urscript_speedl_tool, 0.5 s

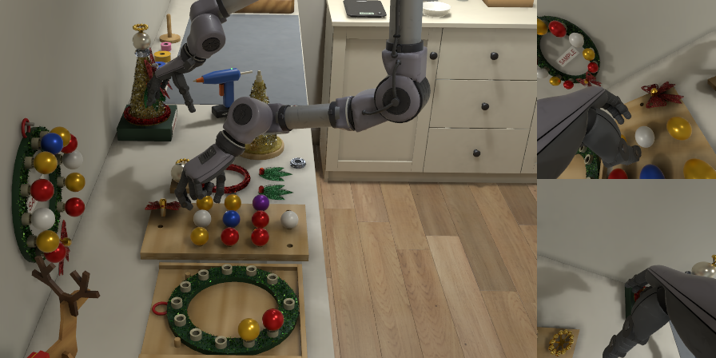R -239 771 1680, 0 100 0, -92 0 39, 96, tips 15 -12 123, 26 105 124, 5 106 125, -16 106 122, -40 102 103. L -134 840 1333, 0 100 0, 96 0 30, 47, tips 15 -16 124, 23 -78 125, 5 -78 125, -11 -40 66, -27 -38 59. Base. Camera 935, 1 51 86, 100 -1 0

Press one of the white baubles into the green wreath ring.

speedl(in_tool([0.000, 0.000, 0.000, 0.00, 0.00, 0.00]), a=5) # right
rq_move(0) # right
set_thumb([0.000, 0.000, 0.000]) # right
set_index([0.000, 0.000, 0.000]) # right
set_middle([0.000, 0.000, 0.000]) # right
set_ring([0.000, 0.000, 0.000]) # right
set_little([0.000, 0.000, 0.000]) # right
speedl(in_tool([0.012, 0.000, 0.007, 0.00, -0.01, 0.00]), a=5) # left
rq_move(129) # left
set_thumb([0.000, 0.000, 0.000]) # left
set_index([0.000, 0.000, 0.000]) # left
set_middle([0.000, 0.000, 0.000]) # left
set_ring([0.000, 0.000, 0.000]) # left
set_little([0.000, 0.000, 0.000]) # left
set_base([0.000, 0.000, 0.000])
